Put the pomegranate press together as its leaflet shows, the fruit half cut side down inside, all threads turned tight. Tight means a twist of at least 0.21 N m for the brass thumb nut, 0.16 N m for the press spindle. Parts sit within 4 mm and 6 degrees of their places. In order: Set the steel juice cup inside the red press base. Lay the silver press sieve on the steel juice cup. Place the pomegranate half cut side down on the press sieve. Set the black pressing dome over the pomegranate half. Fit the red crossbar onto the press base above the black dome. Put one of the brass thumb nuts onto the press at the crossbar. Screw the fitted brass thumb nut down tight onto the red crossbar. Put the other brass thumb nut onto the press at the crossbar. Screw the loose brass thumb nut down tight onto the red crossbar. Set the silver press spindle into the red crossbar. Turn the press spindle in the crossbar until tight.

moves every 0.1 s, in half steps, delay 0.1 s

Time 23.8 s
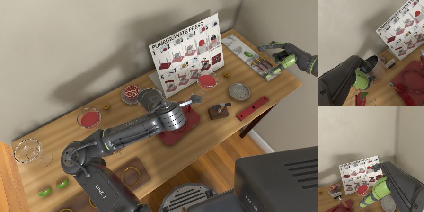C560 R584633376425564513501481598096t515488623i523606624m506606625r490540566l478539560e660662307 L490660342492599514546516412000t515460622i523448625m505447624r490457556l478458551e435639290

L592494511500510500500e559432546
L578510509500508500500i495517492e553448535
L558534508502506500500e542466524
L535562503e524486515
L514584500i494515493m499518489e512518510
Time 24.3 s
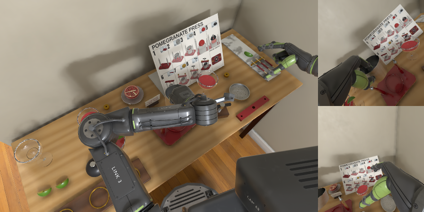C560 R585633376424564513501481598096t515488623i523606624m506606625r490540566l478539560e660662307 L513662346493599514539516409000t514460623i526449625m505447625r490457556l478458551e450622301

L504598497e507544509
L499604496e505558507
L498604498e505560503
L498594498e508556503
L499584496t506470484i492513493m497519487e506550501
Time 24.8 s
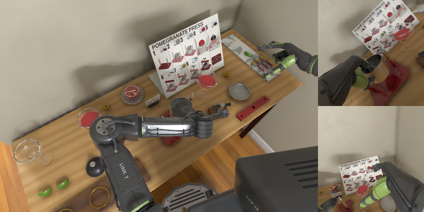C560 R584633376424564513501481598096t515488623i523606624m506606625r490540566l478539560e660662307 L515689346494599514539515409000t514460623i527450624m507446625r490457556l478458551e453633304

L499564496
L499544496t507470485i494515492e506540497
L498524498i499518490m498518488e501530496
L498510498
Lt503471485i496518491m498516490
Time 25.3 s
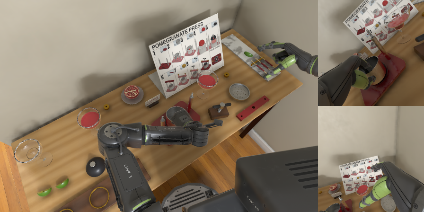C560 R584633376424564513501481598096t515488623i523606624m506606625r490540566l478539560e660662307 L516706346494599514539515409000t517460623i523447625m506448624r490457556l478458551e454645303

hold
hold
hold
L497498496t503471485i498519491
L495498497
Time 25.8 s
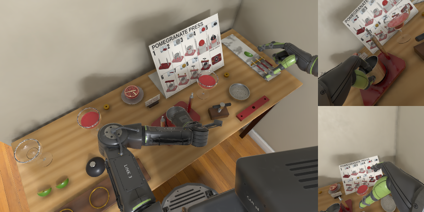C560 R584633376424564513501481598096t515488623i523606624m506606625r490540566l478539560e660662307 L516706346494599514539515409000t516460622i521447625m507448624r490457556l478458551e454645303

hold
hold
Li496517491
hold
L499496496502502502500
